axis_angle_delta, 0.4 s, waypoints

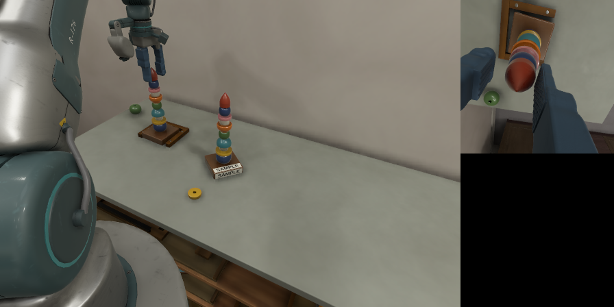R 641 356 1021, 0 0 -100, -99 12 0, 46. Base. Camera -17 -240 1352, 73 32 -60, 42 -90 4

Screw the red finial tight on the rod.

position: 0.5 -1.6 0.0; rotation: 0.00 -0.01 1.00 51.2
base: 0.0 -0.1 0.0
